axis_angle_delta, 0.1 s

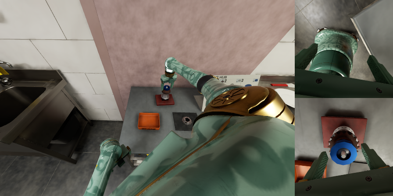R 429 -593 164, 0 0 -100, -40 -92 0, 74. L 284 -28 44, 0 0 -100, 0 -100 0, 110. Base. Camera 94 -55 696, 50 -47 -73, -69 -73 0

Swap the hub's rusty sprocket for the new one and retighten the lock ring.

right position: 0.0 0.0 0.0; gripper: 3.4
left position: 0.0 0.0 0.0
base: 0.0 0.0 0.0
